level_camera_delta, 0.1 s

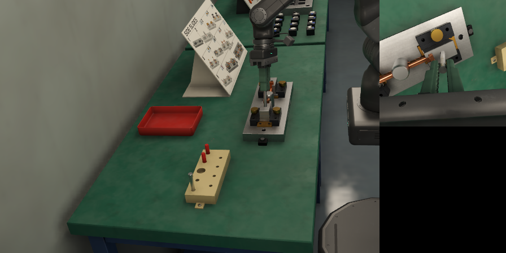R 138 690 1361, -8 95 -30, -49 -30 -82, 12. Base. Camera 830, -8 51 86, 99 15 0

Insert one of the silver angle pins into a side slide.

R499509497500500500489 B500500500
